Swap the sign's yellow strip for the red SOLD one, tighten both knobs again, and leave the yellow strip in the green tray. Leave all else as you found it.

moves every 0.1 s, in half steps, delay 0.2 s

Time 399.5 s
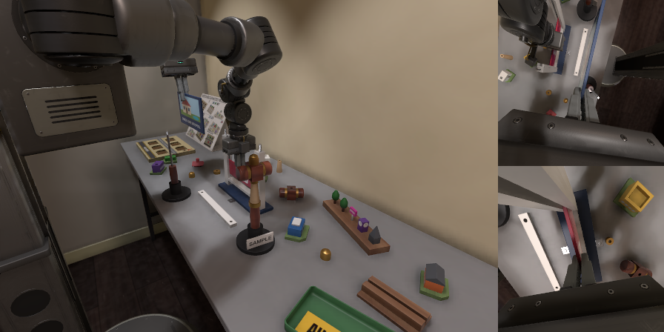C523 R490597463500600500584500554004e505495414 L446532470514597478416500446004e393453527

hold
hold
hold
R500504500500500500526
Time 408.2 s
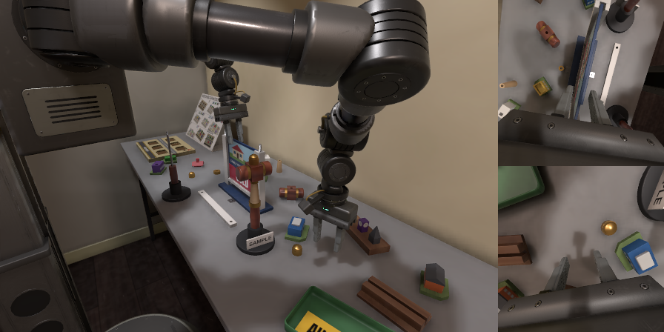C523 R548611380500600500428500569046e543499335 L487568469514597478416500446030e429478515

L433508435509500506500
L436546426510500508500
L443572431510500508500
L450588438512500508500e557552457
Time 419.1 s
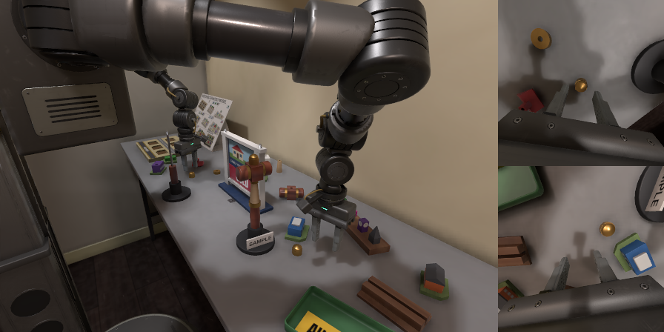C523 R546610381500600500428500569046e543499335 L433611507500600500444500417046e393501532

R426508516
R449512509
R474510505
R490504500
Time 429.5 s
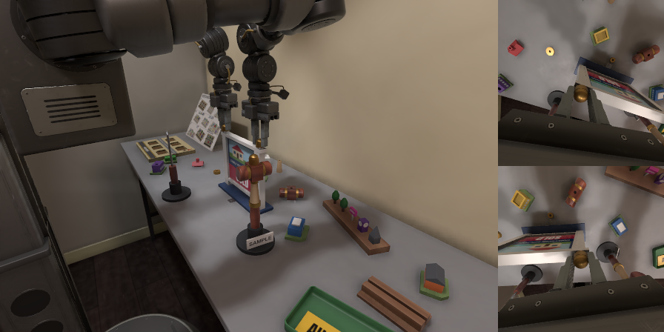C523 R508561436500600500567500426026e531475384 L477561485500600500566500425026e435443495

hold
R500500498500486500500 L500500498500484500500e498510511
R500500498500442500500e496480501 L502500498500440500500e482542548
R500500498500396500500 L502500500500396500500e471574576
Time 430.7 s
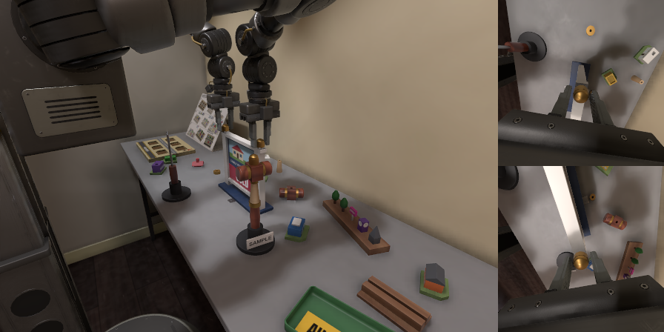C523 R508562436500600500580500560035e529466385 L476561485500600500581500558035e429460510

R500500500500368500500 L500500500500368500500
R500498498500368500500e487474506 L500500498500368500500e497514507
R500500498500368500500 L500500498500368500500
R500498500500368500500 L500500500500368500500
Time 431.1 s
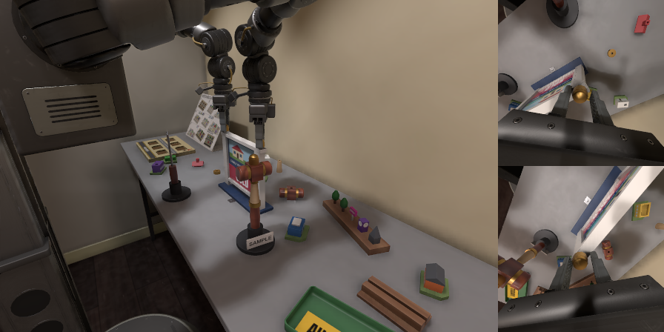C523 R508562436500600500492500600035e526461387 L476561485500600500495500600035e428466512

R500500500500370500500e485476509 L500500500500368500500e497518507
R500498500500368500500 L500500500500368500500e498502502
R500500500500366500500 L500500500500366500500e500498500
R500498500500366500500e498496500 L500498498500366500500
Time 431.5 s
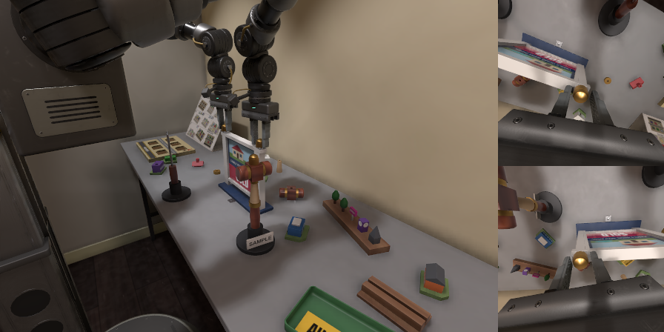C523 R508562436500600500425500566035e524457388 L476561485500600500426500567035e428468513

R500500500500368500500e506506497 L500500500500368500500e500502500
R500500500500368500500e507510495 L500500500500368500500e500498500
R500500500500366500500 L500500500500366500500
R500500498500368500500e500498500 L500500498500368500500e502498498
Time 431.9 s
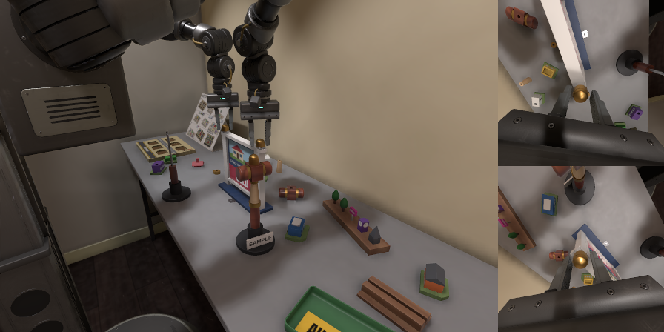C523 R508561436500600500402500482035e523455389 L476561485500600500401500484035e428469514

R500498500500366500500e504502497 L498500500500366500500
R498500500500368500500 L500498500500368500500e502496498
R500502500500368500500 L500500500498366500500
R500500500500376500500 L500498500500376500500e497508505
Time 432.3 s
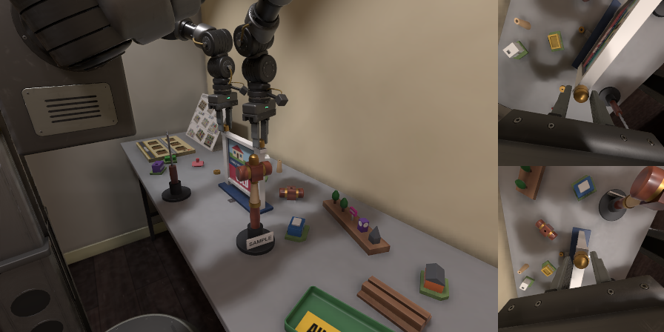C523 R508561436500600500453500412035e523455388 L476561485500600500451500413035e428468513

R500498500498406500500 L498500502500406500500
R500498500498434500500 L500500500500436500500e500498500
R500500498500450500500 L500500500500452500500
R500500500500454500500e483480509 L500500498500454500500
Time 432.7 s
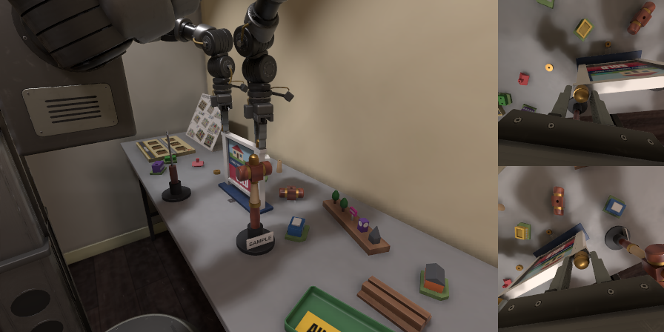C523 R508561436500600500531500405035e521452390 L476561485500600500528500404035e428470514

R498502500500456500500e451452529 L501500496500456500500e499524506
R498500500500464500465e424434542 L500500498500462500465e496552513
R498496500500480500500 L496500503
R500496500 L496500503500494500500
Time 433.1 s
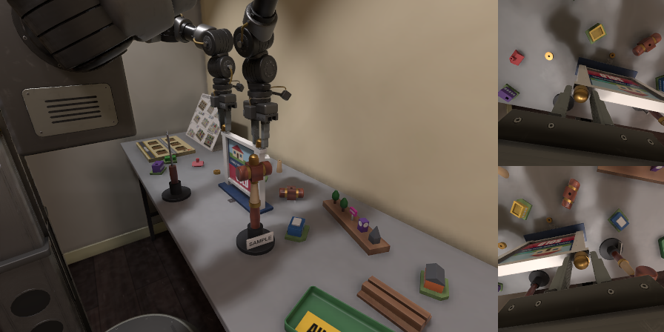C523 R508562436500600500563500422035e512444395 L477561484500600500561500420035e428474515

hold
hold
hold
hold
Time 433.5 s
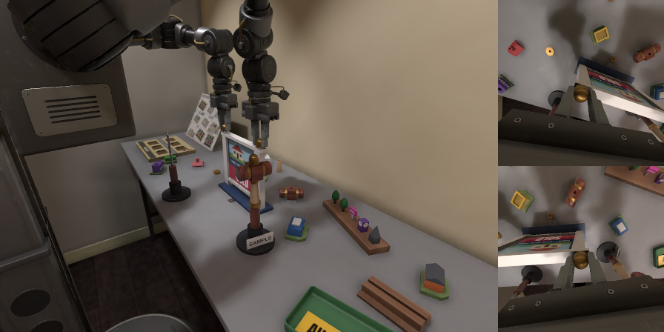C523 R508562436500600500567500426026e510442396 L476561485500600500565500424026e427477516

hold
R498500502500550500500e539528479 L500500502500550500500e502460491
R498500502500600500500e576564458 L500500502500598500500e506442487
R498500502502628502500e575572456 L500500502502628500500
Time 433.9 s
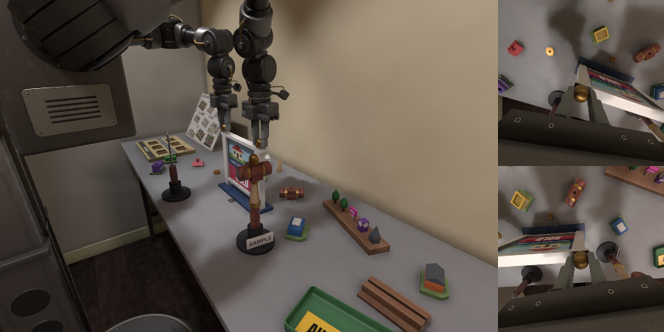C523 R508562436501600499560499420026e512444395 L476561485500600500557500418026e427475515

R500500502502632502500 L500500502502634500500
R500498502502634500500 L500500502500636500500e506474489
R500500502502634500500 L500500502500634500500
R500500502502634500500 L500500500502634500500
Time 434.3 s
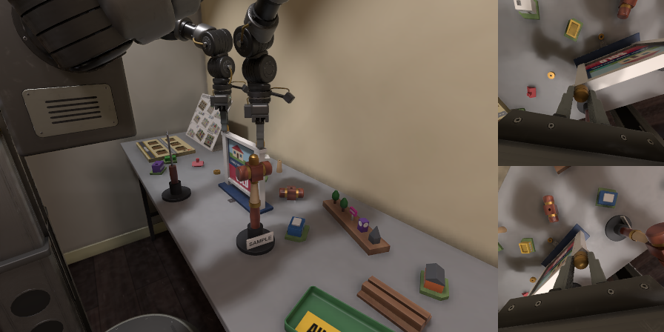C523 R508562436500600499488499401026e521453390 L476561485500600500485500401026e428469514

R500500502502634500500 L500500500502634500500
R500500502502634500500 L500500500500632500500
R500500502502634500500 L500500500500634500500
R500500502502634498500e511522494 L500500500500634500500
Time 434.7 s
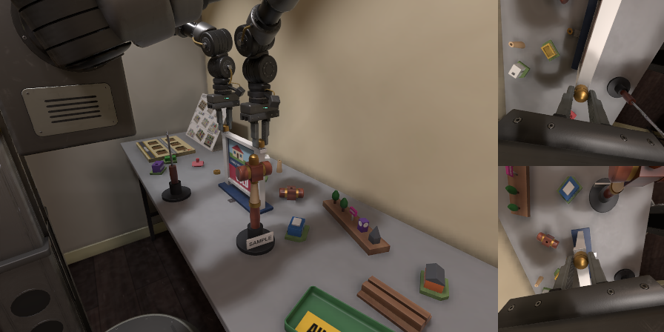C523 R508562436500600500409500458026e526460387 L476561485500600500408500460026e429464511

R500500502500634498500 L500500500500634500500
R500500500500632498500 L500500498500632500500
R500500500500632498500e506512497 L498500498500634500500e503472485
R500500500500634498500 L498500498500634500500e502480489
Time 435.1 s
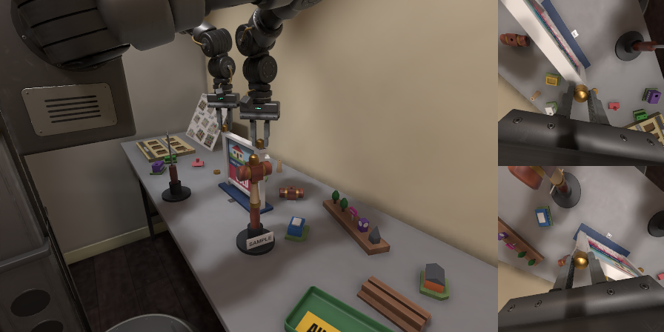C523 R508562436500600500406500535026e528463386 L477562485500600500407500536026e430461510

R500500500500634498500 L498500500500634500500e499490496
R500500500500634500500 L498500500500634500500
R500500500500634500500e504512499 L498500500500634500500e500498500
R500500500500636500500e498496502 L498500500500634500500e497506507
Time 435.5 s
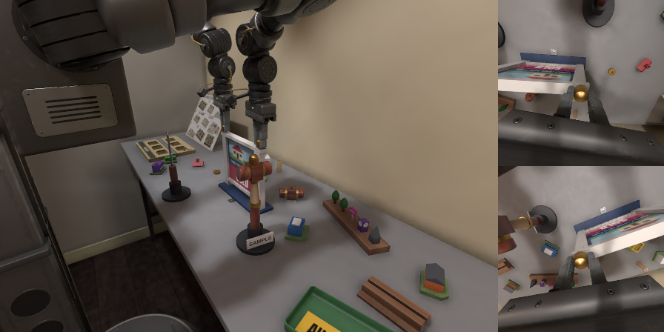C523 R508562436500600500478500598026e530468385 L477562485500600500481500598026e430457507

R500500500500632500500 L498500500500632500500
R500500502500632500500e496496503 L498500500500634500500e497504505
R500500500500632500500e496496503 L498500502500634500500
R500500500500634500500 L498500502500634500500e497504505
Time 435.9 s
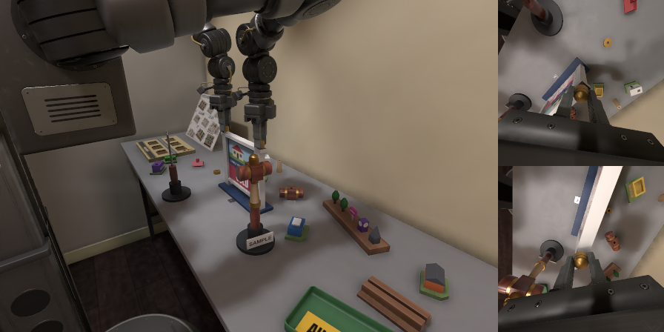C523 R508562436500600500554500584026e530468385 L477562485500600500556500583026e430457508

R500500500500632500500e500500500 L498500502500632500500
R500500500500634500500 L498500502500632500500e501494496
R500500500500628500500e502508500 L498500502502626500500
R500500500500602500500 L498500502502600500500
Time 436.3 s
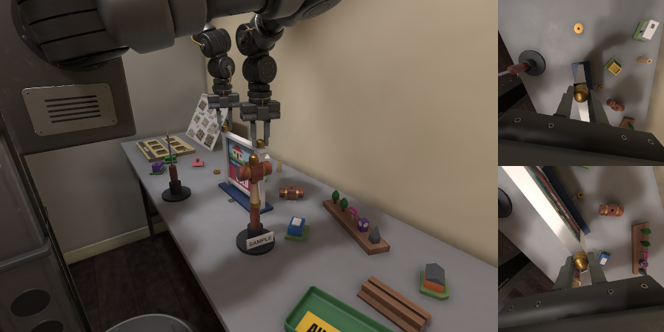C523 R508562436500600500599500510026e530468385 L477562485500600500600500507026e430457508

R500500502500568500500 L498500502500570500500
R500500502500550500500 L500500502500552500500
R500500502500546500500 L500500502502546500500e505482485
R500500502500546500500 L500500500500546500500e517458458
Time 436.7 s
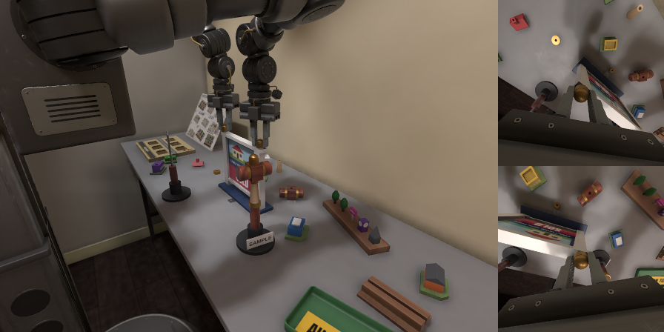C523 R508562436500600500587500450026e530470385 L476562485500600500585500447026e431454506

R500500500500540500500e507528495 L500500502500540500500e529434427
R500500500500524500500 L500500502502524500500e525444436
hold
R500500500500502500500
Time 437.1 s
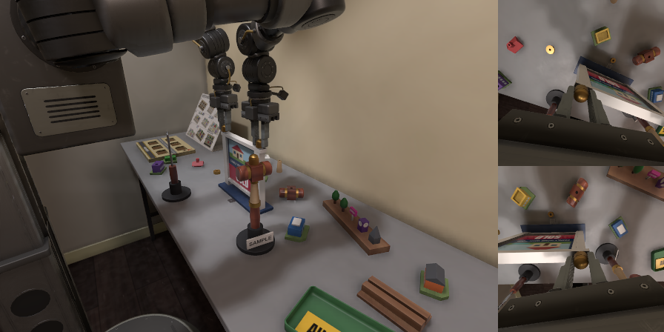C523 R508562436501600500568500427026e531473384 L476562485500600499566500425026e434447499

hold
hold
R500500500500498500510 L500500502500500500510
R500500500500498500509 L500500502500500500509
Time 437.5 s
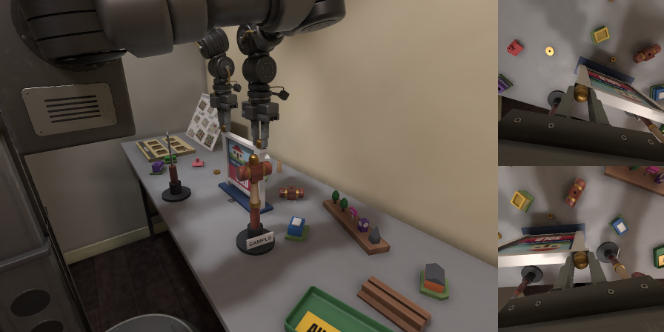C523 R508562436500600500567500426026e531475384 L476562485500600500566500424026e435444495

hold
hold
L500498498502498500500
R500498500500466500500e496486503 L500500498500464500500e491522526
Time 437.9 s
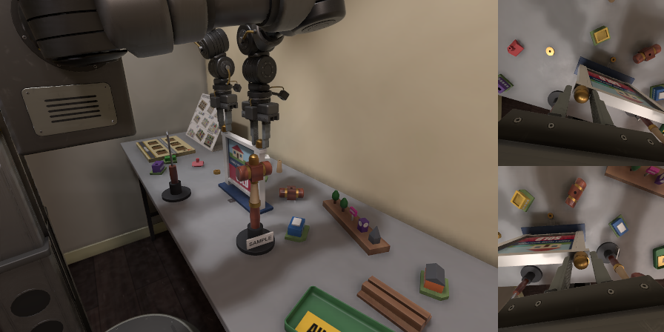C523 R508562436500600500568500426035e531475384 L476562485500600500565500424035e435444495

R498498500500416500500 L500500498500416500500e475560566
R498498502500378500500 L498500502500380500500e468580581
R498500502500368500500 L499500504500370500500
R500500502500366500500e491474506 L498500502500366500500
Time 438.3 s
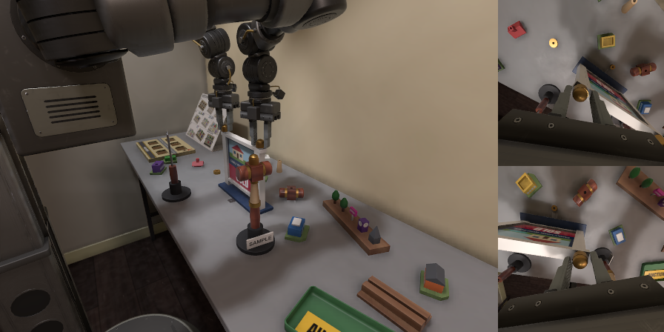C523 R508562436500600500588500453035e531473384 L477562484500600500587500451035e433448500

R500500498500368500500 L502500498500368500500
R499500496500366500500 L501498496500366500500
R500498498500368500500 L500500500500368500500
R500500502500366500500e491476506 L498500502500366500500
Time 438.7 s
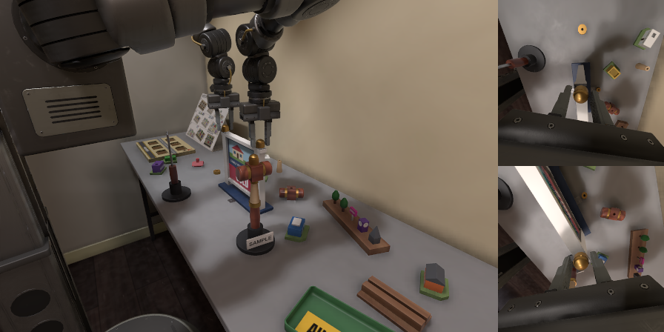C523 R508562436500600500592500540035e529468385 L476562485500600500593500537035e430458509

R500500502500366500500 L498502502500366500500
R500500500500366500500 L500500500500366500500e498520509
R500498498500368500500 L500500498500368500500
R500498498500366500500e485470509 L502498498500366500500e500508502
